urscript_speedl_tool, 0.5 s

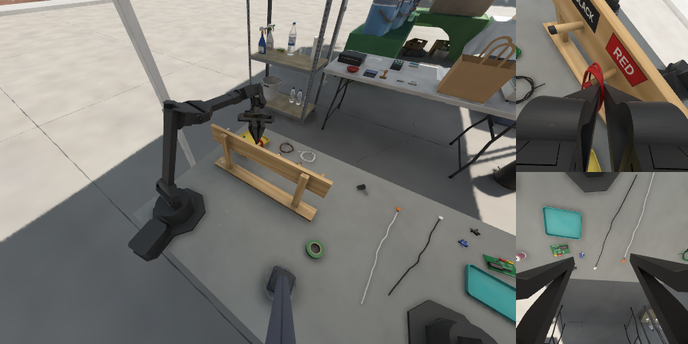R 622 340 135, -3 100 3, -90 -4 44, 66. L -4 468 544, 2 69 -73, -92 -27 -28, 2. Camera 663, 0 78 63, 100 0 0

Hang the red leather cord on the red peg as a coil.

speedl(in_tool([0.000, 0.000, 0.000, 0.00, 0.00, 0.00]), a=5) # right
rq_move(0) # right
speedl(in_tool([-0.023, 0.026, 0.051, -0.03, -0.01, 0.00]), a=5) # left
rq_move(255) # left
